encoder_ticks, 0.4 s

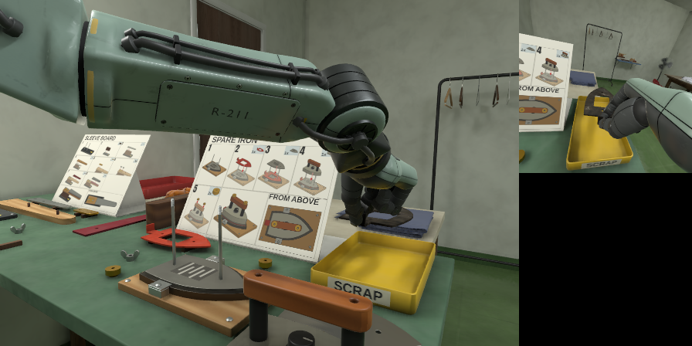R joints 41 30 55 46 -42 -26, 714 -363 975, 43 27 -86, 82 -52 25, 0, tips 19 52 147, 22 67 150, 8 54 76, -13 51 67. Torso joints 823. Base. Camera 165 -450 1108, 89 44 -12, 44 -90 0
2520,2384,2673,2571,1568,1747,0,19,52,147,22,67,150,8,54,76,-13,51,67,823,0,0,2048

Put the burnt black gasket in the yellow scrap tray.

2520,2383,2683,2565,1563,1756,0,28,95,121,34,16,114,8,53,76,-13,51,68,807,0,0,2048
